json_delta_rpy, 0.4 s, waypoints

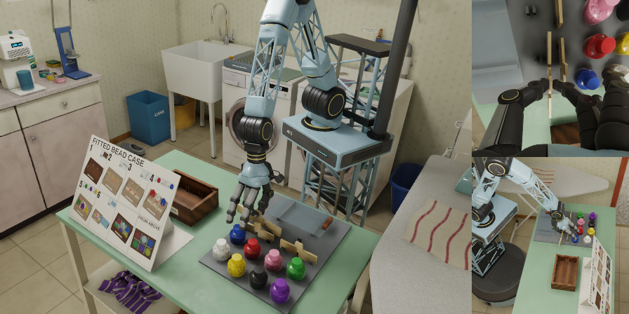R 534 246 898, 4 18 -98, 97 22 8, 1, tips 0 -13 175, 30 102 173, 0 11 178, -30 100 174. Camera 1099 1036 1670, -45 -74 -51, -86 51 1

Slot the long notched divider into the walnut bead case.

{"arm": {"position": {"x": 26.1, "y": -39.0, "z": 56.8}, "rotation": {"roll": 0.2, "pitch": 0.0, "yaw": -0.9}, "grip": 0.00, "thumb": {"thumb_x": 0.0, "thumb_y": 7.6, "thumb_z": -2.9}, "index": {"index_x": 0.0, "index_y": -4.4, "index_z": 2.4}, "middle": {"middle_x": 0.0, "middle_y": -10.6, "middle_z": -4.7}, "ring": {"ring_x": 0.0, "ring_y": -4.9, "ring_z": 2.3}}}
